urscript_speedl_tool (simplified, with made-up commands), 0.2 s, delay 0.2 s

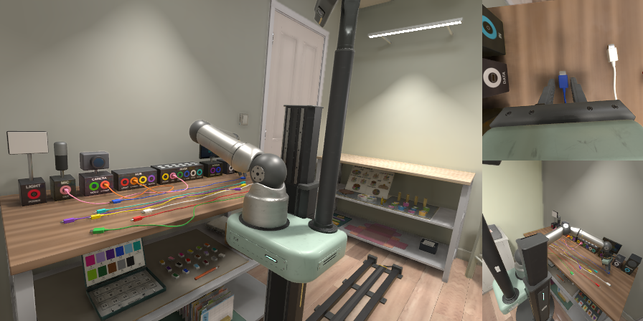R 29 334 1453, 30 91 30, 71 0 -71, 31. Base. Camera 364, 1 17 99, 100 -6 0

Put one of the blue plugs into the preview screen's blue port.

speedl(in_tool([-0.005, -0.001, 0.008, 0.00, 0.00, 0.00]), a=5)
rq_move(184)
set_base([0.000, 0.000, 0.00])
